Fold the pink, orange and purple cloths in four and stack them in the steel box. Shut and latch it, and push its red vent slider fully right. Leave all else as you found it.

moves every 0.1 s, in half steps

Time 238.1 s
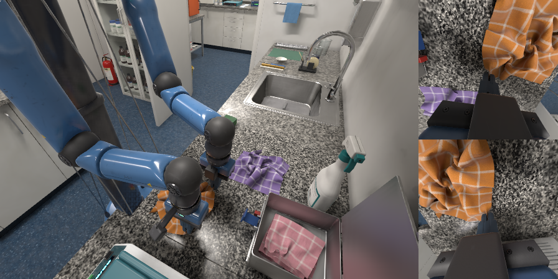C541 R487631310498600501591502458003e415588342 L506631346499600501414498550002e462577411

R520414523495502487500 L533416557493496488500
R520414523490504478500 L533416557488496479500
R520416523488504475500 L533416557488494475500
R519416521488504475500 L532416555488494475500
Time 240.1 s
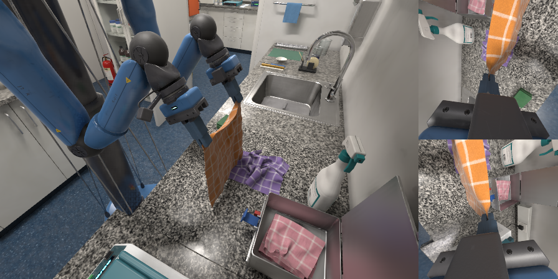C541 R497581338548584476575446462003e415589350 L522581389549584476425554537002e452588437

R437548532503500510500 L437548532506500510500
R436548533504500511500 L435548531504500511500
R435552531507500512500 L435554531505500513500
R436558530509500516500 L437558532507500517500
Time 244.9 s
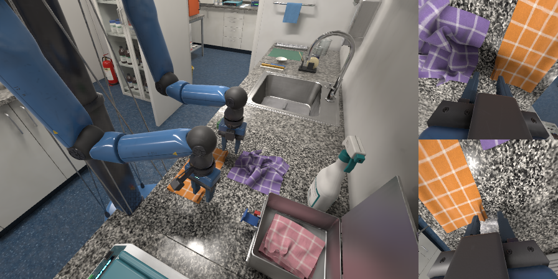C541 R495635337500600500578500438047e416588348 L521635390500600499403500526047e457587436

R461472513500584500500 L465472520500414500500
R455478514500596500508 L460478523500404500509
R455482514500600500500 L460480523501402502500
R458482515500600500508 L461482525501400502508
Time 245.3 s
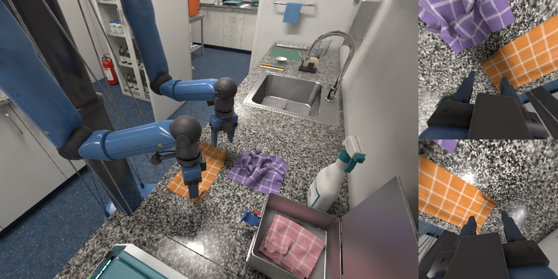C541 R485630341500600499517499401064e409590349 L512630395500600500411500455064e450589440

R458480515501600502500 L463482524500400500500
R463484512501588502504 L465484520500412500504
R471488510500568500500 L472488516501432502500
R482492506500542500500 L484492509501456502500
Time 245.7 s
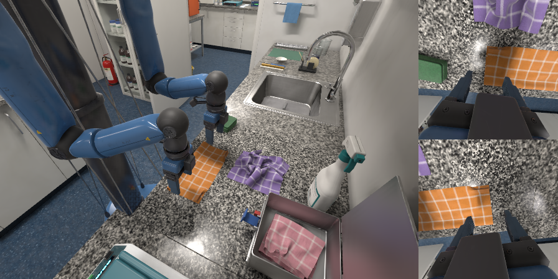C541 R478627343500600500459500409070e402590350 L505627399500600500452500413070e444590444

R492496502501518502500 L495496503500482500500
hold
R502500499500500500500
hold
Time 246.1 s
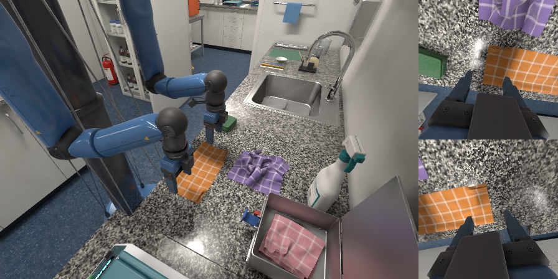C541 R477627343500600500455500411070e401590350 L505627399500600500455500411070e443590445

hold
R494500490 L502518499497500502482
R490500478 L504538500495500503464
R487500473 L506546499493500504500
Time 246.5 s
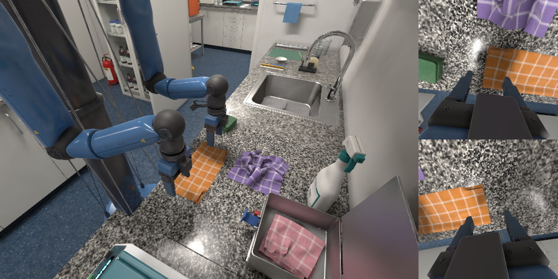C541 R476627340500600500455500411070e400590350 L506632399499600498455497411066e443590445

R487502473500500500497 L507544496492500502500
R487502473 L505542497
R487500473 L502540499
R488500475 L498534501
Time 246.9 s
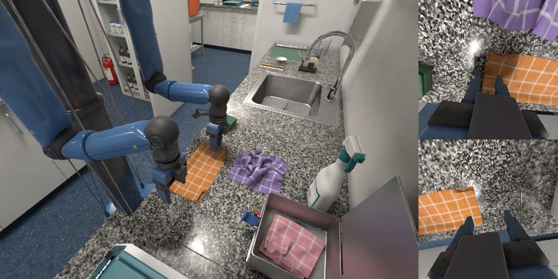C541 R473627334500600500455500411067e398590350 L507641398498600495455494411034e442590446

R489500474500500500496 L498526501500500500493
R488500472 L499516498
R487500473 L498506497498500501489
R487502473 L496506493
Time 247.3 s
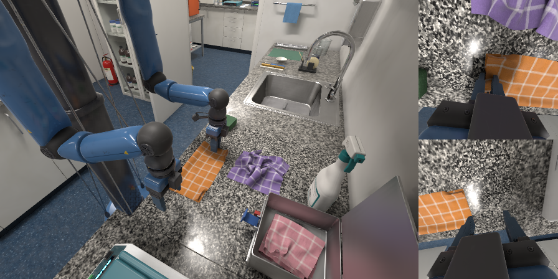C541 R470627328500600500455500411066e397590350 L506644398497600494455493411017e442590446

R488502472 L496506493500500500491
R489500474 L496506493
R489500474500500500497 L497506495
R489502474 L497506495499500503495
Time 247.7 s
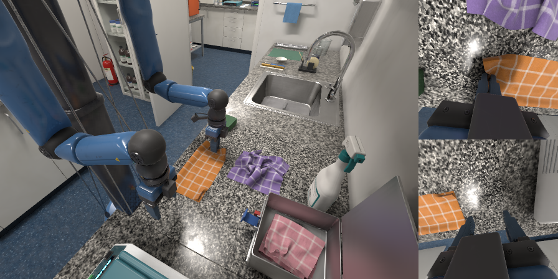C541 R467627322500600501455501411066e396590350 L506644396497600494455493411003e442590446

R488502472
R488500472 L497506499500500500500
R489500474
R489500474
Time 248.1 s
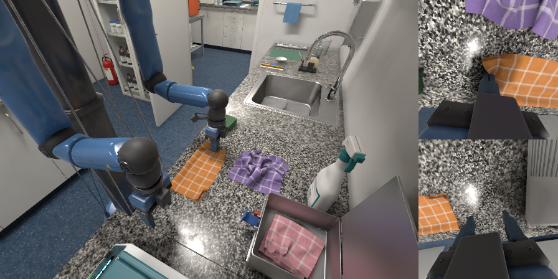C541 R465628316500600501455501411063e396590350 L506644396497600494455493411003e442590446

R488500472 L499502498
R488500472498502501497 L496486493504500500500
R489500474 L493468488508500498500
R492500479 L493460488509502495500
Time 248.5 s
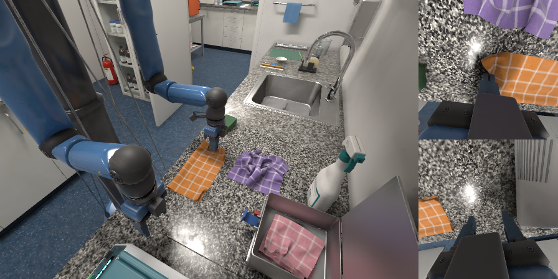C541 R462628310500600500455500411060e396590350 L505639395499600498455497411003e443590445

R494500485 L494462490507502496500
R495500491 L497478495
L499494498
L500500500
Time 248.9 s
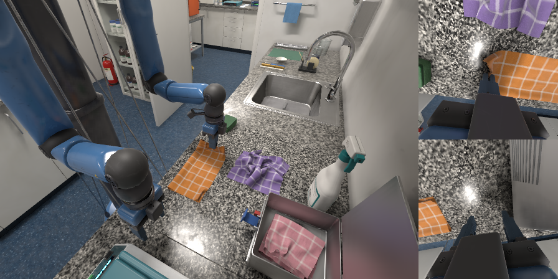C541 R462628309500600500455500411060e397590350 L504635393500600500455500411003e444590444

hold
hold
R498500501
hold
hold
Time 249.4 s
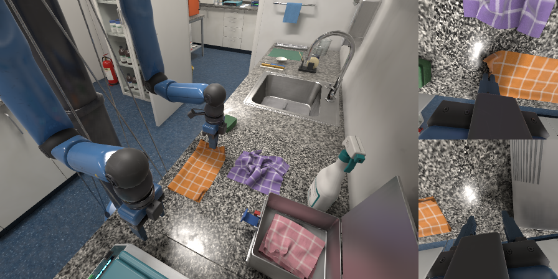C541 R461628309500600500455500411060e396590350 L504635393500600500455500411003e444590444

hold
L485470470
L469440439
L462438423499500494500
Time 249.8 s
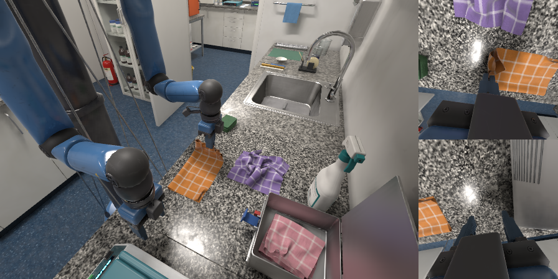C541 R462628309500600500455500411060e396590350 L500627385501600500455500411003e445590441

L458452416497500490500
L456472412
L456494412499500503500
L458518416502500508500
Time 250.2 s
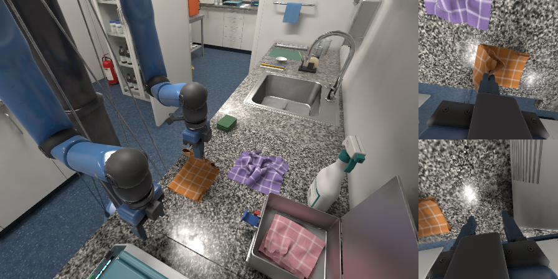C541 R461628309500600500455500411060e396590350 L490623366503600499455501411003e448588433

L461536421502500508500
L466550430
R500500500 L470556441
L477554456498500501500
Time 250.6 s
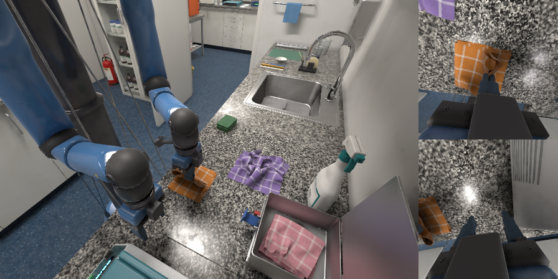C541 R462628309500600500455500411060e396590350 L483634351501600501455501411003e449586423

L484548472498500501510
L494536485498500501508
L498524492500500500521
L496512493
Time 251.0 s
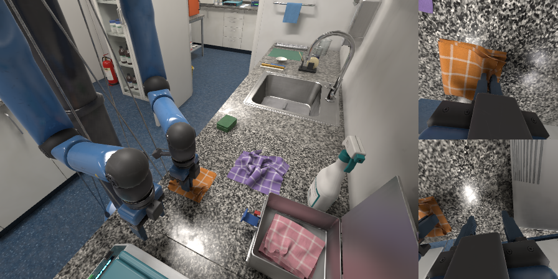C541 R462628309500600500455500411060e396590350 L481641348500600501455501411011e449585421

L495502491500500500520
L495498487
L493500483
L488500479
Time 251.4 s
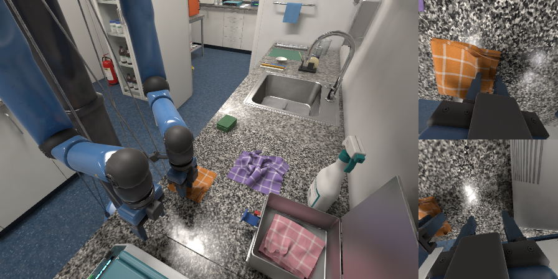C541 R461628309500600500455500411060e396590350 L479641344500600501455501411030e449584419

L485496474500500500509
L488480475
R501500502 L493464483498502501512
R505500509 L503454505498512501500
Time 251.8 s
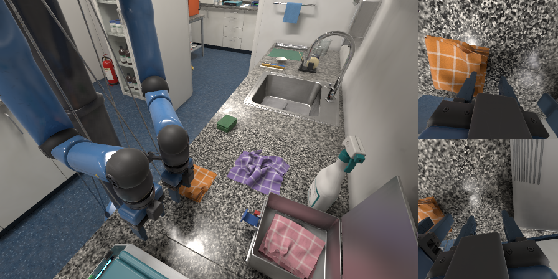C541 R462628309500600500455500411060e396590350 L477636340500600500453500412051e450582415

R510498522 L514454529500528500504
R521498541 L531466558500552500500
R531500554 L545480581500572500504
R535500561 L549486592500582500500
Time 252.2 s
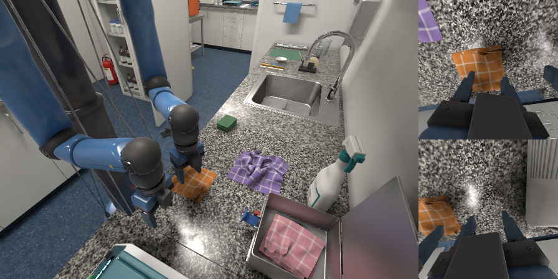C541 R467628318499600500455499411060e397590350 L485629354500600499420500440060e450585423

R533498562 L550486594502586499504
R533498562 L552488593502586499500
R534500559 L552488593502584499504
R534500559 L550488594501584497500
